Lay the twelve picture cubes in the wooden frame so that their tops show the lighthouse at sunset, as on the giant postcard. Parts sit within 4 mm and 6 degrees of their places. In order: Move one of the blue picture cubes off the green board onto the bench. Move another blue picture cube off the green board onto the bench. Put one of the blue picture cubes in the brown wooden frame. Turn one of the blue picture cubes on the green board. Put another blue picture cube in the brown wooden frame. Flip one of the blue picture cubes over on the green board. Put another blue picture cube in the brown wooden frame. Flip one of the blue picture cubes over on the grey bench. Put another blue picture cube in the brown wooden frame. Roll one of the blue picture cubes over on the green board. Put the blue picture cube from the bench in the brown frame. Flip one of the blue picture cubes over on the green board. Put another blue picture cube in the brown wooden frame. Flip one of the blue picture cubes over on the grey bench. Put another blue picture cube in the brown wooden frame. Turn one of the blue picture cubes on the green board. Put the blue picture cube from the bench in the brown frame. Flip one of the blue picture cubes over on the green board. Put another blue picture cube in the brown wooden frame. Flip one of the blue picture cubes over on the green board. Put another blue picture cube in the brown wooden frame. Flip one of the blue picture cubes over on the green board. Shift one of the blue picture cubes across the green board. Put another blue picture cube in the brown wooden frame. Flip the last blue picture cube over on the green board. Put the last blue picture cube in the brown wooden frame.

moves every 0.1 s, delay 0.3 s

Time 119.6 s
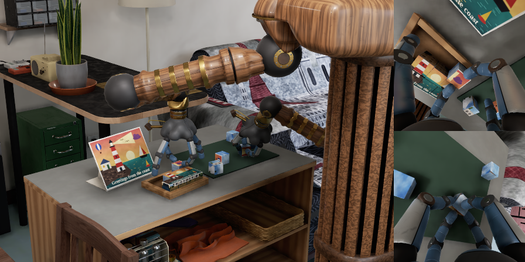C519 R545701788475577559592500538035t500472678i519500674m499527678r481500674e656687721 L479699736500600500430500571033t500525663i617500676m500473663r385500677e444605640

hold
R503493500500498499500 Lt500495497m499507496
R503487500501495497500 L501499500t500499499m500502499
R502485500504488492500e503493527 Lt500501500m500499500
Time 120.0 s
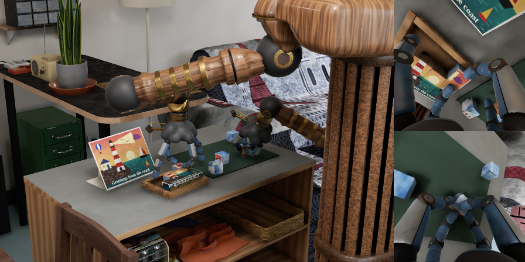C519 R545701788475577559592500538035t500473679i518500673m500527678r482500674e656686721 L479701736500600500430500571033t500525663i617500676m501473663r385500677e445606641

R502487499506481486500e506490537 Lt500502500m500498500
R502492500509473479500e509484547 Lt500502500m500497500
R501497500511466474500e511478554 L501498499t500503500m500496500
R501498500512463471500 Lt500506500i507500497m500494501r493500497
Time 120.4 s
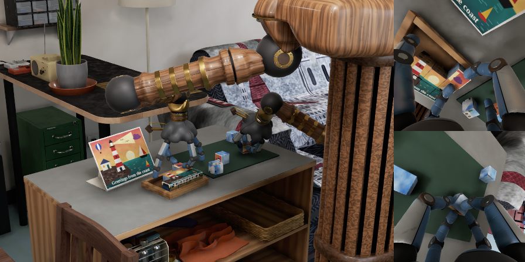C519 R545697788475577559590496544035t500473679i517500673m500527678r482500674e657685727 L479701736501600500430501571033t500526664i617500676m501473663r385500677e445606641

R501498499512462470500e507468558 L501498499i518500490m500496500r484500491
R501499499512462470500 L501497500i520500488r483500491
R502499500512462469500e500460557 L502497500i518500488r484500490
R501499499512462469500 Lt500500499i513500490m499500500r487500491
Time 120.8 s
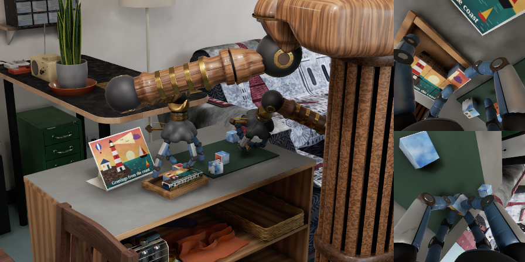C519 R545695788475576560548456576035t500473679i517500673m500527678r482500674e661677749 L479700736500600500430500571041t500530664i618500676m501469663r384500677e445606641

R501498500512462470500e493453550 L501497499i509500493r488500491
R501498499511463470500 Lr491500493
R501498499511463469500e486447543 L502497500r494500495
R501499499512463469500 L502498500501501500500i501500499
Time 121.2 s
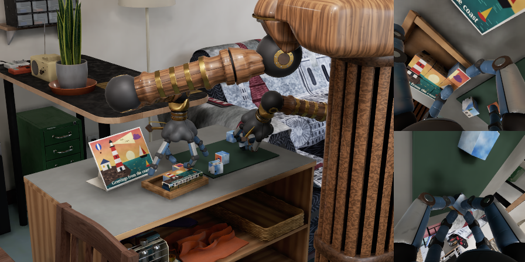C519 R545694788475575561477434571035t500473679i517500673m500527678r482500674e662660773 L480700736500600500430500571047t500533663i640500662m500467663r364500665e445606641

R502499500512463469500e480444534 L501497500
R502499500511463470500
R501499500511465471500 L502497499
R501504499510471476500e476457516
